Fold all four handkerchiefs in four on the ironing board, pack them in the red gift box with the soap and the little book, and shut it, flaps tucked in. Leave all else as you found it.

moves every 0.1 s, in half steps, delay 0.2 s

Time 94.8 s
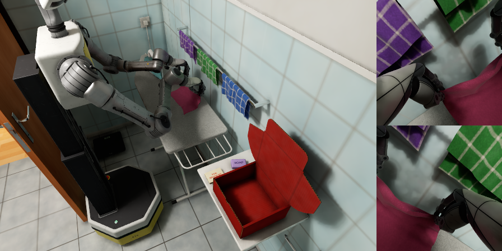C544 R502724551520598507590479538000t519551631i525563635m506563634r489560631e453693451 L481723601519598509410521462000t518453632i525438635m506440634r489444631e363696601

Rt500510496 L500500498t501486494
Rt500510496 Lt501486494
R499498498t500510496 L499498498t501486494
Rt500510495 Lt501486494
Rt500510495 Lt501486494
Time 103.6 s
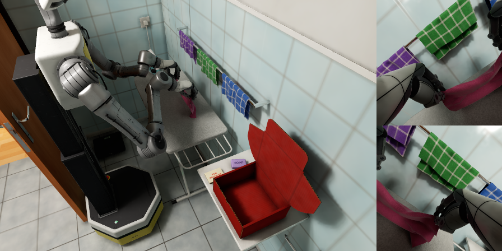C544 R489709521525596510589473538000t519551631i525563635m506562634r489560631e446698423 L466707570525596511412527462000t518453633i526439636m506441634r489446631e359702592

R470532487t500511495 L470532487499500506500t501483493
R470532489499500504500t500511495e481506483 L470532487t501483493e472504498
R470532487499500504500t500511495 L468532486497500503500t501483493m500505498
R470532487497500503500t500511495 L468532486497500503500t501483493
R470534487497500505500t500511495 L470534487499500504500t501483493
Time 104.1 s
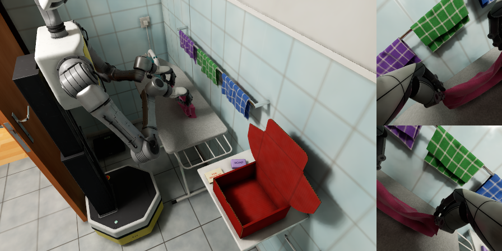C544 R481717518521597509589477538000t519551631i525563635m506562634r489560631e440701419 L458716566521597510411523462000t518453633i526439636m506441634r489446631e351704590

R470532487t500511495 L470534487499500504500t501483493r500501500
R472532487499500504500t500511495 L470534487499500504500t501483493
R472530487499500504500t500511495 L470534489497500505500t501483493
R472530489499500506500t500511495 L472532489t501483493i497515494
R474530490t500511495e486504489 L474530490499502506500t501483493
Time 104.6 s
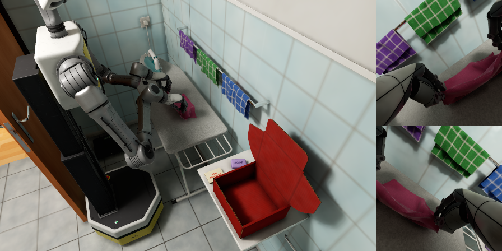C544 R474726514518598507590481539000t519551631i525563635m506562634r489560631e434704415 L451725563518598508410519461000t518453633i526439636m506442635r489446631e342706586

R476528488497500505500t500511495 L476528488499502506500t501483493
R478524489497500505500t500511495 L476528490497500505500t501483493e484500498
R479522491499500506500t500511495 L478524491497500505500t501483493e486498499
R481520494499500506500t500511495 L481520494499500506500t501483493e488498497
R483516494t500511495 L483518492499500504500t501483493e491500496
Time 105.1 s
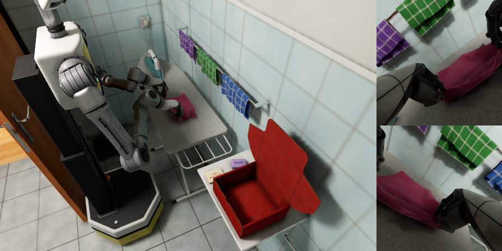C544 R467734511513599505591486539000t519551631i525563635m506562634r489560631e430705412 L444734560512599505409513462000t518452633i527439636m506441635r489446631e336706585

R485514494499500504500t500511495 L485518492499500504500t501483493
R487512493499500504500t500511495 L487514495t501483493
R489510495t500511495 L489510495498500501500t501483493
R491508496498500501500t500511495 L491508496498500501500t501483493
R493504496t500511495 L493506496500500502500t501483493
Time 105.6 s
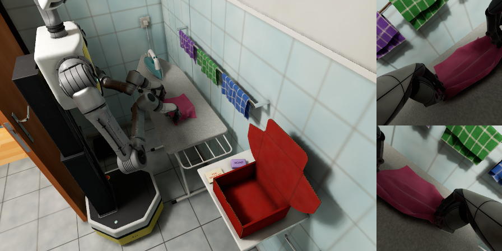C544 R463738510509599504591490539000t519551631i525563635m506562634r489560631e427705411 L440738559510599505408511461000t518452633i527439636m506441635r489446631e334706584

R495502497500500502500t500511495 L495504497t501483493
Rt500511495 L497502497t501483493
R498500500t500511495 Lt501483493
Rt500511495 Lt501483493
Rt500511495 Lt501483493
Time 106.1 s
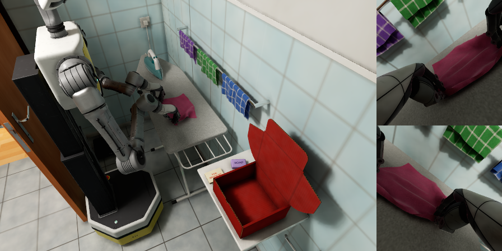C544 R462740510508600503592491539000t519551631i525563635m506562634r489560631e426706411 L439740558508600504408509461000t518452633i527439636m506441635r489446631e333706584

Rt500511495 Lt501483493
R499498498t500511495 Lt501483493
R495498497t500511495 L494498499t501483493
R489498495t500511495 L491498496t501483493
R481498492t500511495 L487498495t501483493
R478500491t500511495 L483498494t501483493
R478500491t500511495 L483498494t501483492
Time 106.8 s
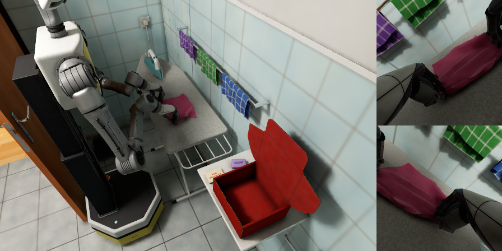C544 R460739509508600503592491539000t519551631i525563635m506562634r489560631e425706410 L438740557508600504408509461000t518452633i527439636m506441635r489446631e332706583

R478500491t500511495 L483498492500500502500t501483492
R476498488t500511495 L483500492t501483493
R476498490t500511495e492500490 L483500492t501483493
R478500491t500511495 L481498494t501483493
R480500489t500511495 L483498494t501483493
